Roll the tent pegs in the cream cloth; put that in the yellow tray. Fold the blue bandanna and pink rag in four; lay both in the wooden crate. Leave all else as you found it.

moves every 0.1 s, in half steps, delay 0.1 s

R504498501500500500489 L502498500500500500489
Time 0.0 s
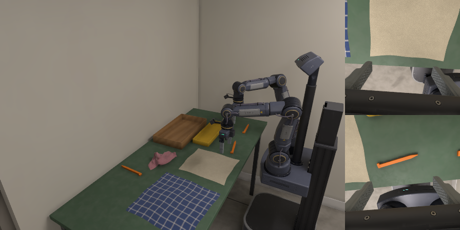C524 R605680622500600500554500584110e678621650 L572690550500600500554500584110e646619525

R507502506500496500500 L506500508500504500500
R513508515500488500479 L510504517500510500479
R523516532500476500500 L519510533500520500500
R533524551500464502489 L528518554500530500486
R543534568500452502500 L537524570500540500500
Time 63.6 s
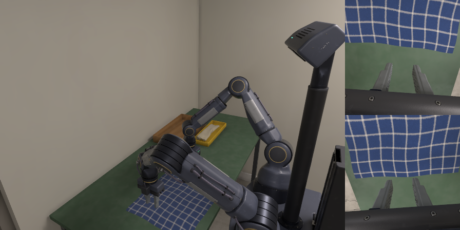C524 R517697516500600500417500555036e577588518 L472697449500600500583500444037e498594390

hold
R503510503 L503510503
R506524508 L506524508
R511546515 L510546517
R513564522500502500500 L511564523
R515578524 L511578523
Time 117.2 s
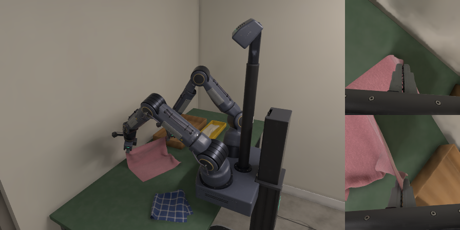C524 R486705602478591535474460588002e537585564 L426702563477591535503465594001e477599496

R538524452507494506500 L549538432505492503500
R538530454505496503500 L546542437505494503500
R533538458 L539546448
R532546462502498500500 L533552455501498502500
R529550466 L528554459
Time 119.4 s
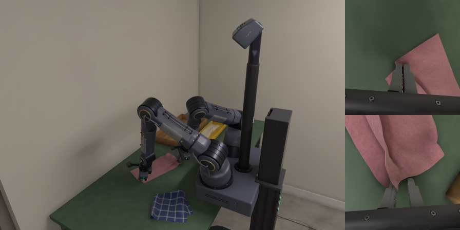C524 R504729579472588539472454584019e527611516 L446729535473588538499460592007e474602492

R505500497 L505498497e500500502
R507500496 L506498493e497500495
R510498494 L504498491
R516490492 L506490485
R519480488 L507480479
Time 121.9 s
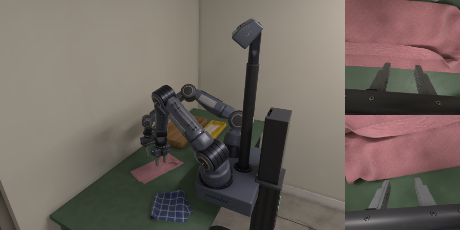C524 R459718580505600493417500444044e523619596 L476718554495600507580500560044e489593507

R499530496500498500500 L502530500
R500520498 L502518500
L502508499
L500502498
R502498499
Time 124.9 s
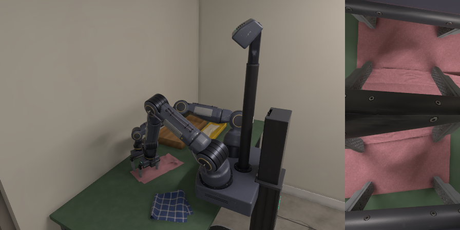C524 R445732565507599491419500442109e511639582 L456731550486597518579500562110e480604507

hold
hold
hold
L505502495
L508502492
L514502483
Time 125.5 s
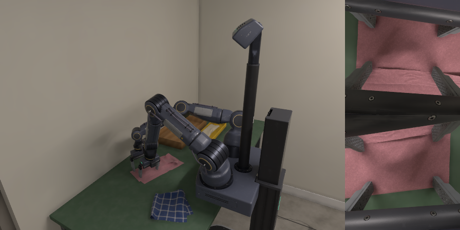C524 R445732565507599491419500442109e511640582 L457731550486597518579500562110e480604508

L520502476
L523502473
L523502471
L524502469
L523500471
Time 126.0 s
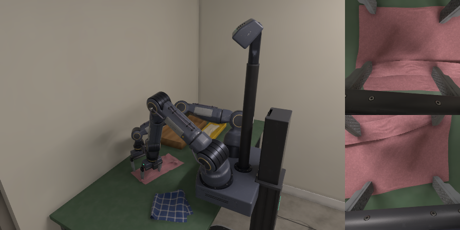C524 R445732565507599491419500442109e511640581 L461731545486597518579500561110e483601509

R504498501 L523494473499500498500
R504490501500500502482 L523488475497500497490
R505478505 L520482486495500495490
R511470513500500500463 L521478497493500494463
R522474522500500500500 L526480512493500494500
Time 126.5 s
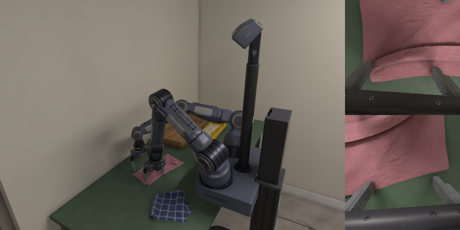C524 R445730566507599491419500442104e512638582 L466729539488598516579500561106e485597507

R530482530501500502464 L533484526493502494460e502496500
R535486535 L535488533493504496460e504502509
R535488533502500500483 L535490535495504497460e509502514
R535490533502500500500 L533490535495502497462
R534490531501500502500 L531490532495502497500
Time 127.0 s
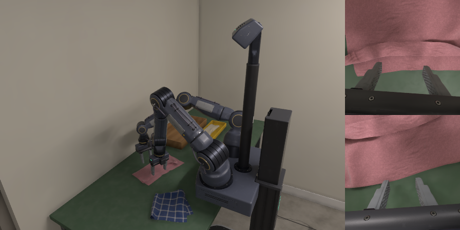C524 R453725574506600492419500442044e517629591 L474725545492599510580500560067e487595508

R525492524 L524492522497502497500
R517494516502500500500 L517494514
hold
hold
hold
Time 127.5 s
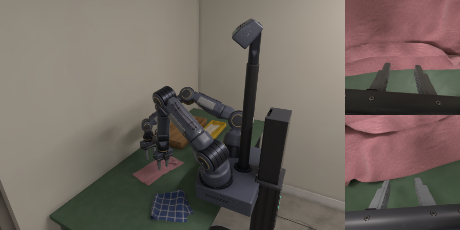C524 R458723579505600493419500442044e521623596 L479723551495600507581500559044e489595511

hold
R502498499 L502500500
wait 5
R502498500
hold
hold
hold
R500500498498500500500 L504498507500498500488
R501502496497500497500 L510496517502494500476
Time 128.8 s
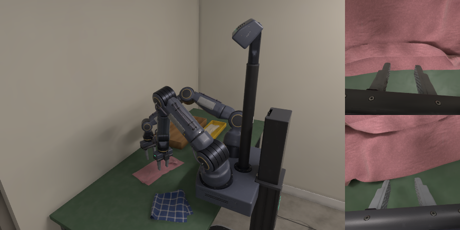C524 R458723579505600493419500442044e521623596 L479723551495600507581500559044e489596511

R504504493495500497500 L517496533503490503500
R505506489493500496500 L520496546503486505466
R503506488491500494500 L524494555503482505500
R501506486491500494500 L525492557505480503500
R501508486491500494500 L526494556505482503500
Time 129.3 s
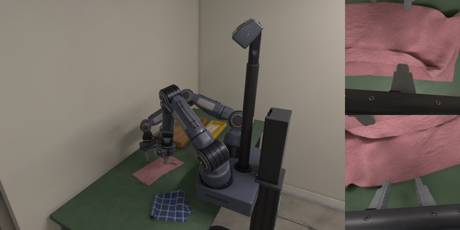C524 R458725577510599487419500442044e520627596 L484722563491599509573501568000e496596518

R503508486491500494500 L524498553505484505500
R502510490493500494500 L520506544505486505500
R501514494497500497500 L515514530503490503500
R503518495498500500500 L509524514
R503518497 L506530501
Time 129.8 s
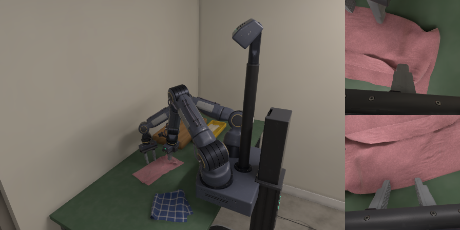C524 R459729575514597481419500442044e518633596 L489724575487598511563500577000e506599528

R500514498 L509526490
R500510498500500500500 L510516482
L512508474
L511504470
L504502468
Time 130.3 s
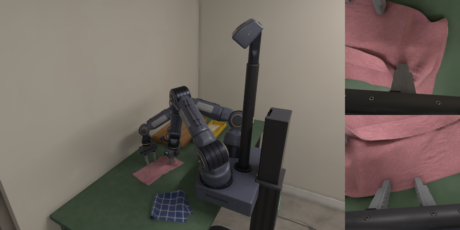C524 R459731575514597481419500442044e518635596 L491730571487598511564500577000e508601531

L496500466
L487498468
L479498468
L475500467
L474500471
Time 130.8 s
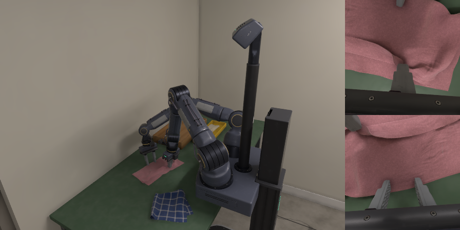C524 R459731575514597481419500442044e518635596 L488730562487598511564500577000e506599529

L474498473
L471498475
L471500475
L475500477
L481498483
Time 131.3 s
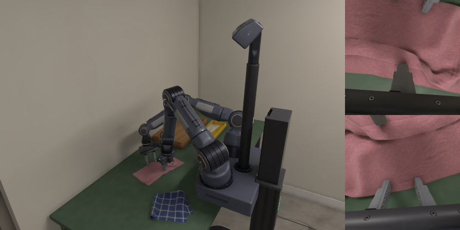C524 R459731575514597481419500442044e518635596 L480730555487598511564500577000e500599524

L488498489
hold
hold
hold
R502496499 L500494498
R502488499501500502497 L500488498500498500513
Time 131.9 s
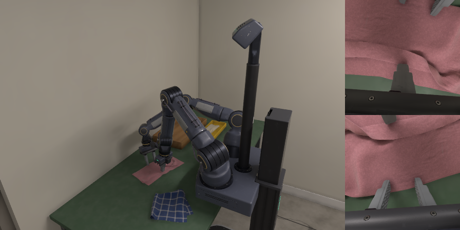C524 R459731575514597481419500442044e518635596 L478730553487598511564500577000e497599522

R504476499505500503500 L499480498
R508468502507500506497 L494474499500502500500
R518466510509500506500 L478472497499502498500
R528468519509500506500 L460476495497504497514
R541478526509500506500 L442484492495506495500
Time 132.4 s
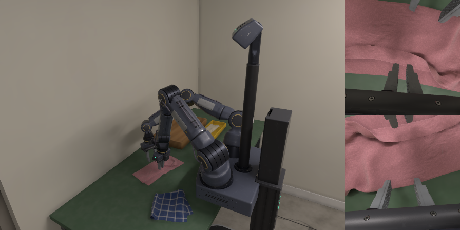C524 R461724576510599486419500442041e521627597 L474724553488599510564500577020e495595517

R552486533509500506500 L426488491493506494508e429526444
R558490534509500506500 L416492490494506492500e431536446
R561490537509500504497 L414494490494506492509e440540457
R561492537507500504500 L418496491493506494500
R559492539507500506500 L416496490493508494500
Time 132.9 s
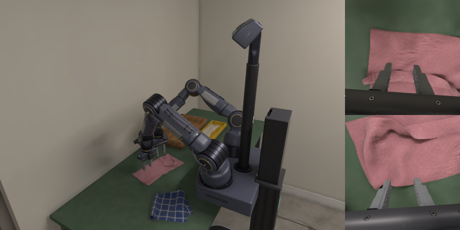C524 R475721586504600495419500442041e530613603 L452722551495600505568500573038e479602503

R554492533507500506500 L424496490496508493500
R545494527507500504500 L436496491495504495500
R533496518 L456496494497502497500
R522496511502500500500 L474498498
R511496507 L488498497500502500500
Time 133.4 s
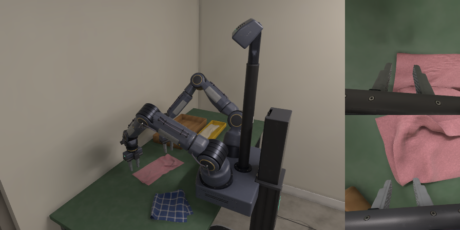C524 R487720593500600500419500442038e539604606 L435721549500600500572500570038e470612499

R504498501
hold
L502498500
hold
R500504500500498500500 L502502500
R500510502500496500503 L502508500
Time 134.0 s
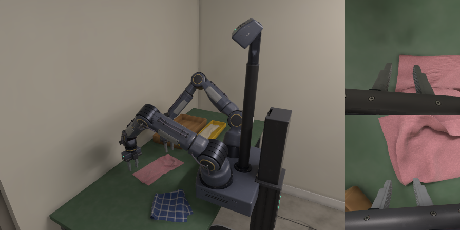C524 R488720594500600500419500441038e540604606 L434721548500600500572500569038e470613498

R497518503502494500500 L500516498
R497526505502490500500 L500522498
R497530505500490500500 L500526498
R496532507500490502500 L500528498
R497530503 L502526499
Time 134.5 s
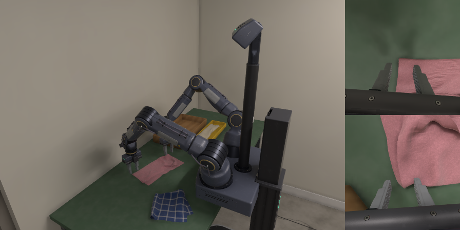C524 R487727596500600500423501436041e538608607 L434727548500600500572500569038e469616500

R500524500500496500500 L502522499
R500518500 L502518499
R502514500 L500514498
R502510499 L500508498
R504510499 L502508499
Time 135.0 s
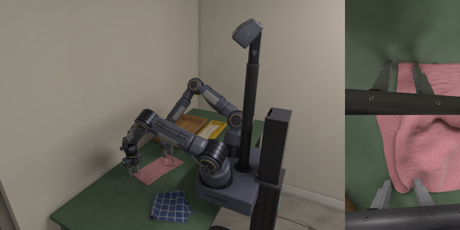C524 R486732596500600500425500433041e535613608 L434732548500600500572500569038e468620501

hold
R504510499500500498497
L500508498
hold
R504510499500500498496
R502510499500500498490 L502508500498500501489
R502510499501500496490 L506508501
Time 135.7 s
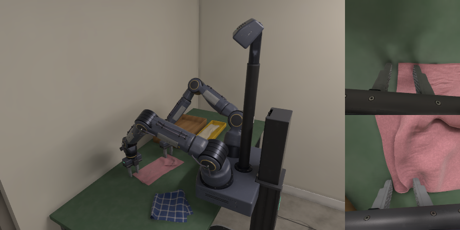C524 R486732596498600500426499433037e535613608 L434732548501600501572499569038e467620501

R501510496501502496490 L509508504500500502475
R499510494501502496490 L511508507
R498510491501500496490 L512508509500500500462
R496510491500500498491 L511508507
R498510491500500498494 L509508504
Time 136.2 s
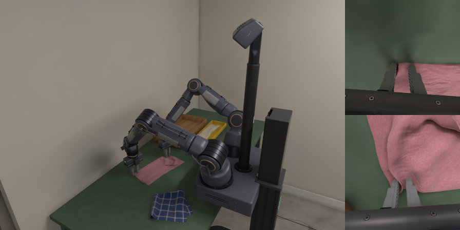C524 R484732594499600500425499433012e534614607 L436732550500600501572499569015e468620502

R499510494
hold
hold
hold
R503504497 L507502498
R505494495 L509492496
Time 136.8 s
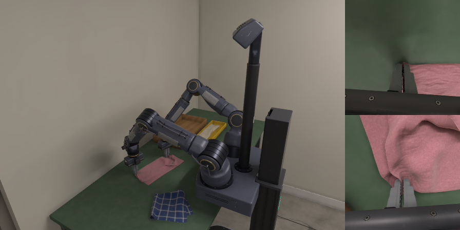C524 R483732594500600501425500433003e533614607 L436732551500600500572500569002e469620503

R508476492 L510476494500502500500
R511456488500500500495 L511456490500504500500
R519440482 L517440481
R524436475 L523434475500502500500
R531434466500498500500 L529432466
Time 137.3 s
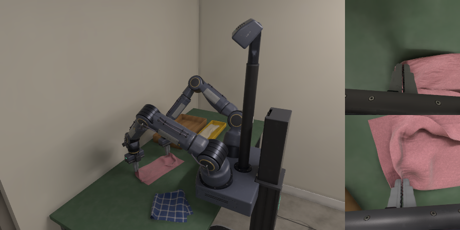C524 R486724591500600500425500433002e537607606 L438724549500600500574500568002e471612499

R538438460 L536436459500502500500
R544446453500502500500 L541446456
R548454446500504500500 L544454453498504500500
R553466441500506500500 L545466449498506500500
R556474437500508500500 L546474447500506500500
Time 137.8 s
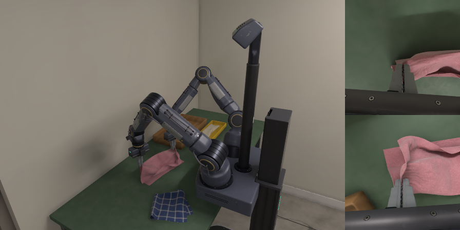C524 R496708580500600501425500434002e546592600 L448708538500600500575500566002e478595489

R553474441498508500500 L542476454500506500500
R545470449499506498500 L534470463500508500500
R534460463500506498500 L524458475498508500500e519476463
R525452473500506500500 L516450485498506500500e520478468
R517450481500506500500 L510448492500506500500
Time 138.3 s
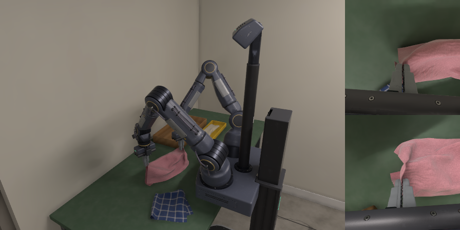C524 R509699566500600501421500439002e554583593 L458699527500600500579500561002e485585478

R513454489500506500500 L505454497500506500500
R508466494 L502468499
R505478495498502500500 L502478500500502500500
R503490497 L502488499
hold
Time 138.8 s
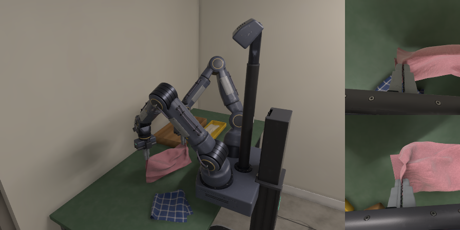C524 R511689563500600500418500442002e562578592 L459689526500600500582500558002e490581473

hold
hold
hold
hold
hold
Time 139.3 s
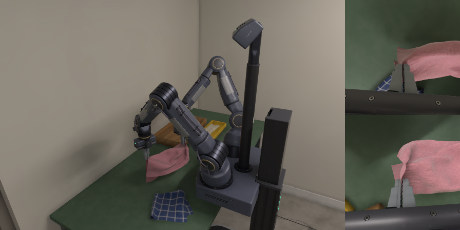C524 R511689563500600500418500442002e562577592 L459688526500600500582500558002e490581473

hold
hold
hold
hold
hold
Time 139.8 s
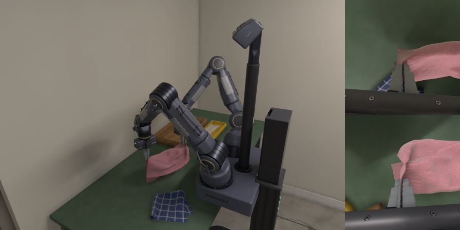C524 R511689563500600500418500442002e562577592 L459688526500600500582500558002e490581473

hold
hold
hold
hold
R500506502 L500506502
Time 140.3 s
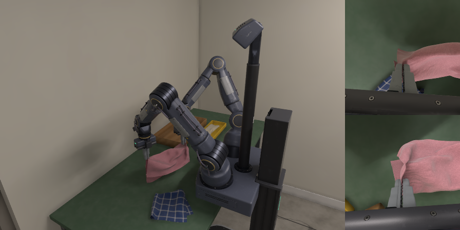C524 R511689563500600500418500442002e562577592 L459688526500600500582500558002e490581473

R497516505 L497516505
R493530513 L493532513
R489542520 L489544520
R481552528 L483552529
R475558537502502500500 L475556537
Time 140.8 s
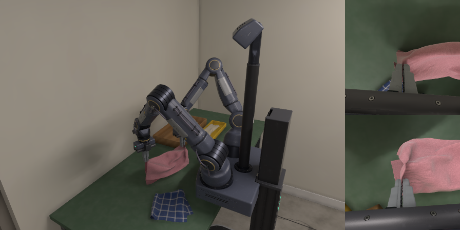C524 R509695565500600500418500442002e557581593 L457695528500600500582500558002e486584477

R470558546 L468558546
R465554551 L465556551
R464554555 L465554553
R464554555 L465552553
R465554553 L465552553
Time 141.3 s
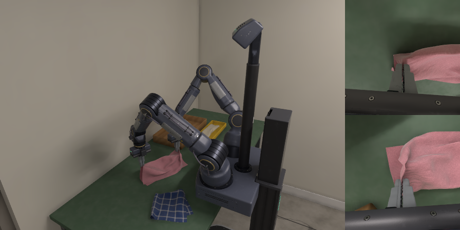C524 R500711578500600500418501443002e546592599 L448711541500600500582500558002e476599491

R465552551 L465552553
R468550550 L468550550
R471544544 L471544543
R477536536 L477536536
R483528527 L483528527
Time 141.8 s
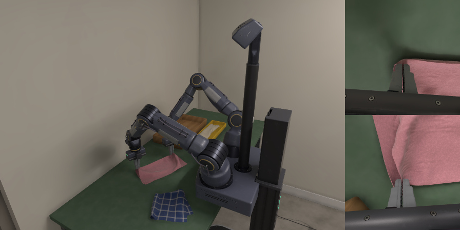C524 R491725592500600500418500443002e538606606 L438725555500600500582500558002e470616503

R490518518 L490518518
R494508509 L494510509
R498502501
L500500498
hold
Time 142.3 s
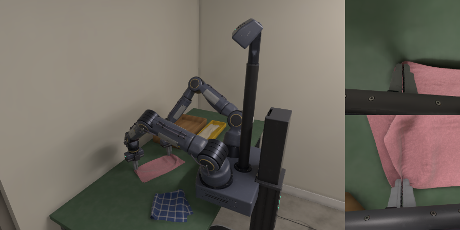C524 R488730597500600501418500443002e536611608 L435730560500600500582500558002e470623507

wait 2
R502500500500500500520 L500498498500500500520
R504500501 L499498498
R506500501 L497500497
hold
R504498501 L499498496
R506498501 L499496496
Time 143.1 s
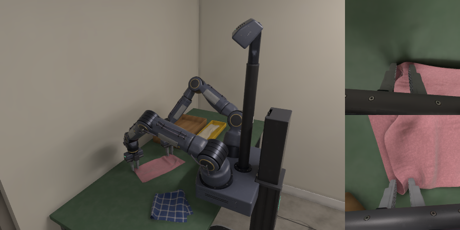C524 R488730597500600500418500443022e537611608 L435730559500600500582500558022e469624507

R507498504 L497496495
R509494504 L493494494
R513484507 L490484491
R515470508 L490470489
R509456506 L497456485
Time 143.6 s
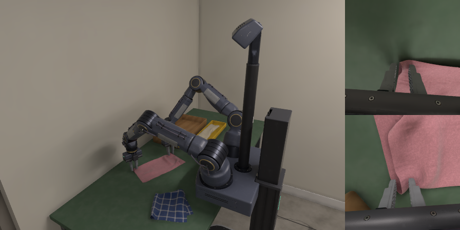C524 R490729599500600500418500443022e539609609 L433729558500600500582500558022e469623506

R498450501 L509448481
R479452493498500500500 L529452474
R462458485 L549460466502500500500
R449470480497500497500 L567470459503500503500
R440480477497500497507 L581478454503500503507e525438465
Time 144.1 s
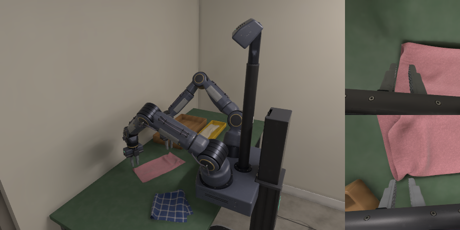C524 R487717598500600500418500443022e542604608 L438717552500600501582500558022e472610499

R436486474497500497500 L586484457
R438488469496500499518 L586486465502500500518
R447490465498500500500 L586490484504500501500
R454494458499500498522 L588496502503500503513
R460500451497500497500 L587502523503500503500
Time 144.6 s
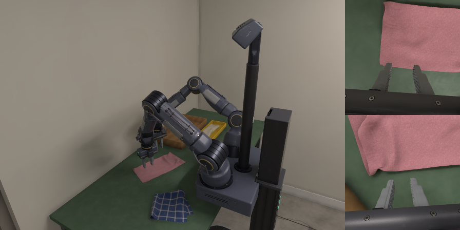C524 R469713589503600496418500443043e531612602 L463713543497600505582500558045e483592495

R468510451496500499500 L578508533
R477520459496500499500 L564520532502500500500
R487530470 L546530523
R492538482 L529536515502502500500
R496538491 L513538505
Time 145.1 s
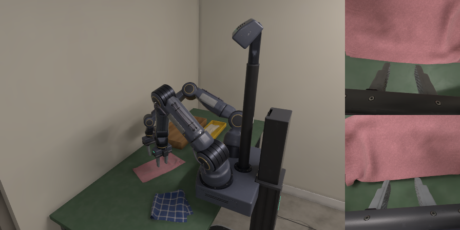C524 R462717579505600493418500443044e524617597 L479717550495600506582500558044e489592505

R500530498 L506532501
R502520500 L502520500
hold
R502500499
hold
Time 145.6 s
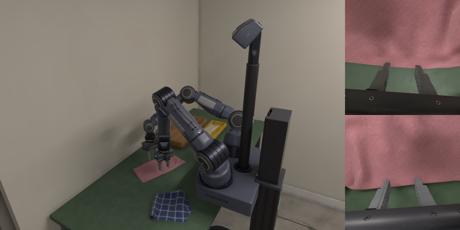C524 R461724578505600493418500443044e522622596 L481724551495600507582500557044e489596511

hold
R502500499500500500512 L502502500500500500511
R504504499500500500524 L502504500500500500523
R506508499502500500500 L503508503498500500500
R508510500503500503526 L502510507496500499522
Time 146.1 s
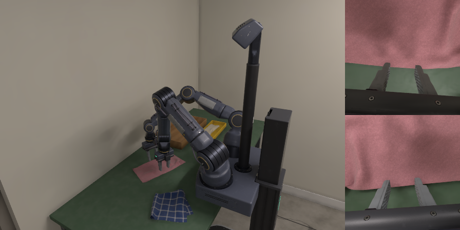C524 R461725578505600493418500443044e522622596 L481725551496600507582500557048e489597511

R508512500503500503500 L502512509497500497500
R508516502503500503500 L504516507
R508518500 L503518505498500500500
R506518499502500500500 L503520503498500500500
R502518500 L502518500
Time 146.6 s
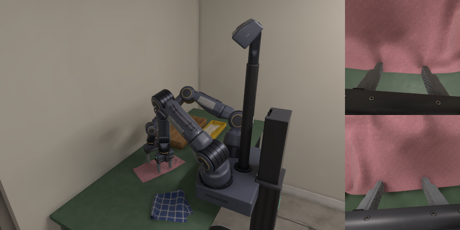C524 R463729579503600496418500442070e522622596 L481729553497600504582500557070e488601515

R500516500 L500516500
R500510500 L500510500
R502510499 L500510500
R502510499500500500500
hold
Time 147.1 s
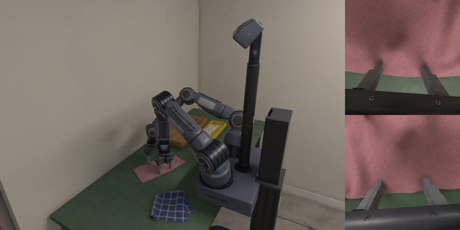C524 R463732579502600497418500443070e521624596 L481732554497600504582500557070e487603516

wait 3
R502510499500500500490 L500510498500500500490
R502512499500500500490 L500512498500500500490
R502512499498500500490 L500512500500500500490
hold
R504510499500500498490 L502510499500500500490
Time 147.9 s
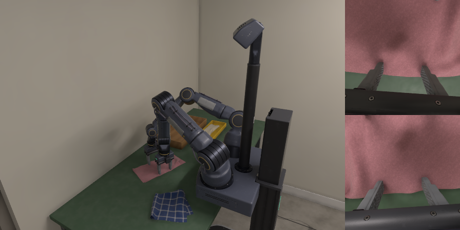C524 R463732579502600497418500443063e521624596 L481732554498600503582500557061e487604516

R504512499500500500490 L503512497502500500490
R504512499498500500490 L503512497502500500490
R504512499499500498490 L502512499500500500490
R505510497499500498490 L502510499500500500490
R505508497500498500490 L501510496500500500490
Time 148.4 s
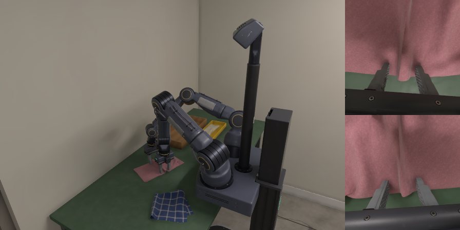C524 R463732579502600497418500443048e521624596 L481732554497600504582500558048e487603516

R506508499500498500490 L501510496500500500490
R504508499498500500490 L503508497500500500490
R504506499499500498490 L503506497500500500490
R505504497500500498490 L503504497500500500490
R503502497500500500490 L501502496500500500490
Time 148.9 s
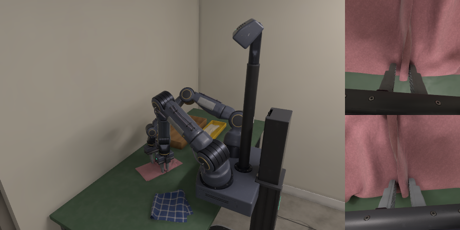C524 R463732579503600497418500442021e521624596 L481732554497600504582500557023e487603516

R503500497500500500490 L501502496500500500490
R502498499500500500494 L503500497500500500493
R502494499 L503494497500500500493
R502488499 L503488497500500500494
R502476499 L502478499500500500494
